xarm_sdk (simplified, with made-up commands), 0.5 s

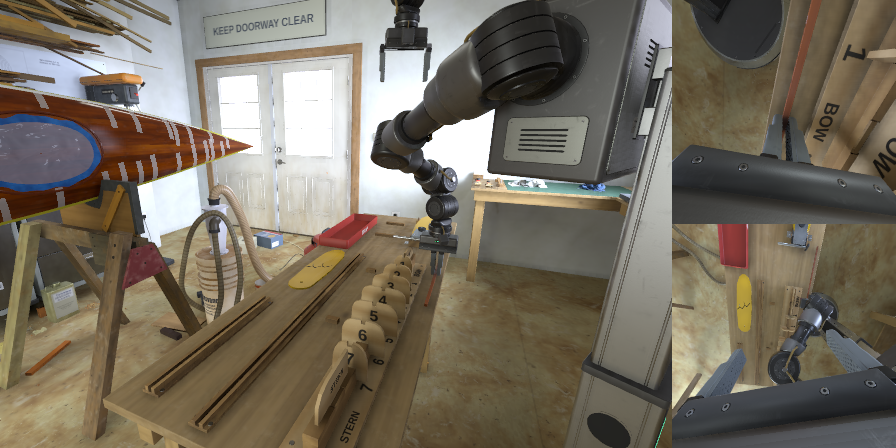R 500 0 601, 0 0 -100, -65 -76 0, 110. L 380 -67 25, 0 0 -100, 88 48 0, 7. Base. Camera -179 776 455, 76 -59 -28, -62 -79 0
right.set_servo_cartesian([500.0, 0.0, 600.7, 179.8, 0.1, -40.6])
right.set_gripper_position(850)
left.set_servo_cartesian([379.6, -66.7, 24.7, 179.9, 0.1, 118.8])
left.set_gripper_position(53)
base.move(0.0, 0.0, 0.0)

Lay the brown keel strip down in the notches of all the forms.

right.set_servo_cartesian([499.9, 0.3, 600.7, 179.8, 0.1, -40.6])
left.set_servo_cartesian([377.4, -60.7, 125.2, 180.0, 0.0, 118.9])
left.set_gripper_position(1)
